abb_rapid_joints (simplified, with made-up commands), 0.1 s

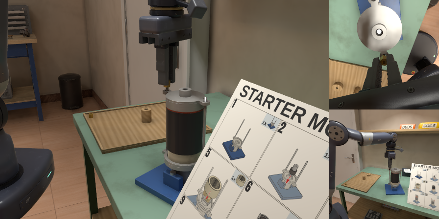R joints 6 26 60 0 95 -155, 526 -46 233, 0 0 -100, -51 -86 0, 12. Torso joints 423. Camera 577 -656 394, -9 93 -35, 100 9 -1
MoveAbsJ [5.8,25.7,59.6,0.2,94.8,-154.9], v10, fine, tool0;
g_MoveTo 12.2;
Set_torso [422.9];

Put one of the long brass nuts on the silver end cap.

MoveAbsJ [5.7,25.7,60.6,0.2,93.9,-154.8], v40, fine, tool0;
g_MoveTo 0.0;
